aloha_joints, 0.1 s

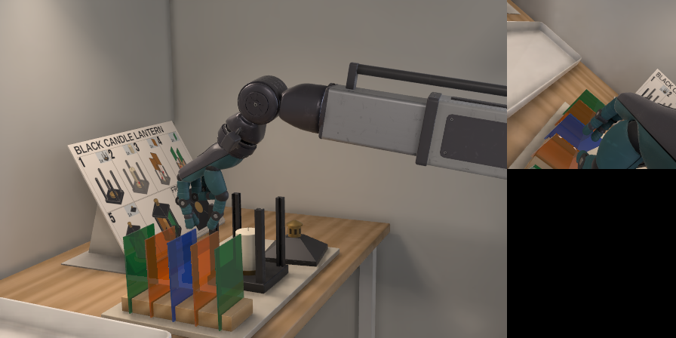R joints -18 99 123 -5 -62 8, 723 214 961, -1 -1 -100, 98 17 -1, 21, tips 15 30 122, 24 66 123, 6 66 122, -9 31 78, -18 32 70. Torso joints 571. Camera 39 1018 1256, 57 -80 -20, -81 -58 -2
[-0.306, 1.723, 0.123, -0.090, -1.090, 0.145, 0.23, 0.015, 0.030, 0.122, 0.024, 0.066, 0.123, 0.006, 0.066, 0.122, -0.009, 0.031, 0.078, -0.018, 0.032, 0.070, 0.571]

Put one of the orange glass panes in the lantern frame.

[-0.304, 1.695, 0.118, -0.090, -1.063, 0.146, 0.13, 0.015, 0.035, 0.122, 0.024, 0.060, 0.122, 0.006, 0.062, 0.122, -0.009, 0.031, 0.078, -0.018, 0.033, 0.071, 0.570]
